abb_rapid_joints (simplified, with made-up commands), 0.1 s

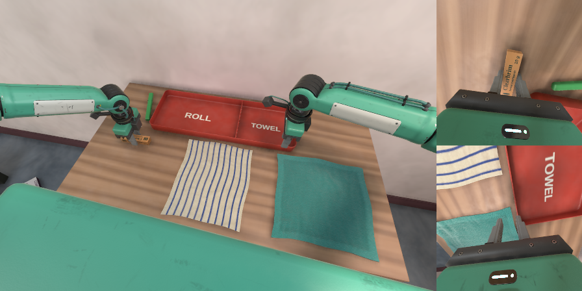R joints 77 30 -94 96 77 -80 -23, 581 -101 101, 1 1 -100, 100 1 1, 29. L joints 79 67 -111 98 -100 60 -50, 516 447 13, 0 0 -100, 100 9 0, 27. Torso joints 673. Base. Head 14 55. Camera 125 19 672, 55 14 -82, 24 -97 0
T_ROB_R: MoveAbsJ [77.3,30.1,-93.9,96.1,77.4,-80.5,-23.3], v10, fine, tool0;
T_ROB_R: g_MoveTo 29.1;
T_ROB_L: MoveAbsJ [79.2,66.9,-111.3,98.2,-100.1,59.6,-49.9], v10, fine, tool0;
T_ROB_L: g_MoveTo 27.1;
Set_torso [672.7];
Set_base [0.0,0.0,0.0];
Set_head [13.9,55.4];

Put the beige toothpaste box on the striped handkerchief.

T_ROB_L: MoveAbsJ [79.6,67.2,-111.1,98.6,-99.9,60.2,-50.0], v20, fine, tool0;
T_ROB_L: g_MoveTo 22.1;
Set_base [-0.1,0.2,0.0];
